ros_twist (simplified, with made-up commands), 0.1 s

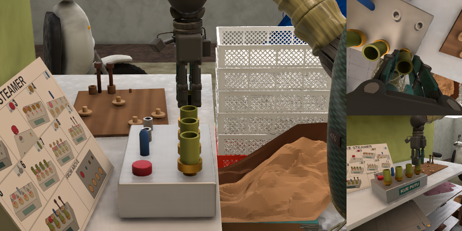R 511 -101 162, 0 0 -100, -10 -100 0, 35. Camera 732 1112 581, -14 -92 -35, -99 16 -2

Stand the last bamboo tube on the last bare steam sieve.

twist: {linear: {x: 0.001, y: -0.004, z: -0.020}, angular: {x: 0.00, y: 0.00, z: 0.00}}
gripper: {position: 0.032}
